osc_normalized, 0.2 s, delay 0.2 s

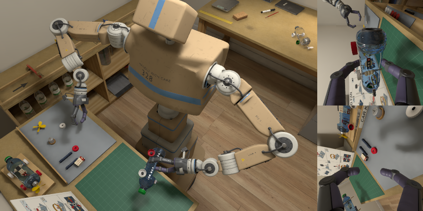R 403 -262 115, 64 32 -70, -65 -27 -71, 44, tips 0 -31 130, 0 30 130. L 379 161 132, 40 -88 -27, -11 25 -96, 45, tips 0 33 145, 0 -29 146. Base. Camera 710 410 1087, -50 -34 -79, -56 83 0

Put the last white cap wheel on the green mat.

[0.004, -0.219, -0.116, -0.416, 0.050, 0.248, 0.30, 0.000, 0.000, 0.000, 0.000, 0.000, 0.000, 0.000, 0.000, 0.000, 0.000, 0.000, 0.000, 0.52, 0.000, 0.000, 0.000, 0.000, 0.000, 0.000, 0.000, 0.000, 0.000]
